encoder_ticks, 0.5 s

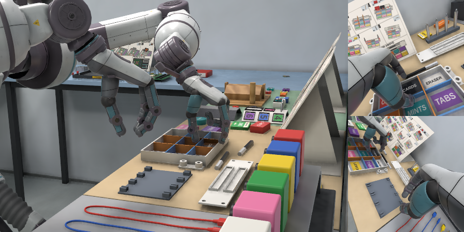R joints 149 76 -99 126 92 -62 18, 626 -273 154, 1 0 -100, 82 57 1, 16, tips 21 40 154, 30 76 154, 6 76 155. L joints -37 134 71 124 57 -64 94, 704 60 48, 3 -18 -98, -100 -1 -3, 32, tips 21 -21 153, 22 -93 155, 8 -54 88. Torso joints 292. Base. Camera 1042 -1148 406, -33 91 -23, 94 34 -2
3748,2915,924,3479,3098,1338,2247,16,21,40,154,30,76,154,6,76,155,1629,3576,2855,3464,2694,1316,3112,32,21,-21,153,22,-93,155,8,-54,88,292,0,0,2048

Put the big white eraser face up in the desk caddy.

3748,2915,924,3479,3098,1338,2248,16,21,39,154,30,76,154,6,76,155,1667,3502,2858,3489,2742,1302,3036,30,21,-23,154,22,-93,155,8,-54,92,293,0,0,2048
